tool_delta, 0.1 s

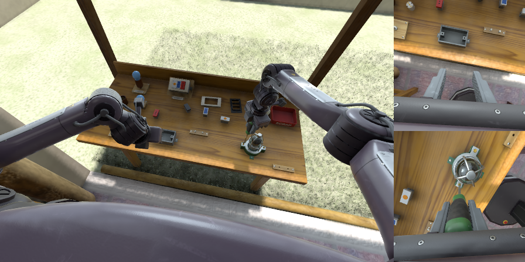R 234 664 437, 0 100 0, 30 0 -95, 29. L -161 569 334, 4 91 42, 100 0 -9, 44. Base. Head 11 57. Camera 843, 0 84 54, 100 0 0

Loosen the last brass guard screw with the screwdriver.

R500501500501500554471 L500500500 B500500500
